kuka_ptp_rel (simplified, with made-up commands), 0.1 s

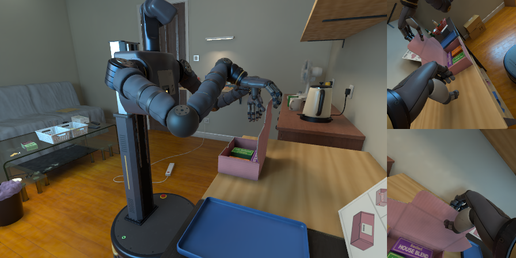R joints 66 18 -60 114 13 -101 64, 574 -22 1005, 40 0 -91, 91 -1 40, 31, tips 15 24 124, 21 70 126, 4 69 125, -13 70 121, -28 73 109. L joints 25 41 -6 106 89 -93 -55, 475 240 881, 11 -16 -98, -11 98 -17, 28, tips 15 -25 124, 21 -69 125, 4 -68 125, -12 -69 121, -27 -71 109. Torso joints 619. Base. Camera 631 -799 1154, -41 86 -31, 91 43 -1

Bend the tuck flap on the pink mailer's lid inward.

R: PTP_REL {A1 0.05, A2 -0.04, A3 0.01, A4 -0.13, A5 0.03, A6 0.06, A7 -0.04}
R: GRIP(20.2)
R: SET_index({index_x 0.0, index_y -1.0, index_z 0.0})
R: SET_middle({middle_x 0.0, middle_y -0.9, middle_z 0.0})
R: SET_little({little_x 0.0, little_y -1.0, little_z 0.0})
L: GRIP(28.0)
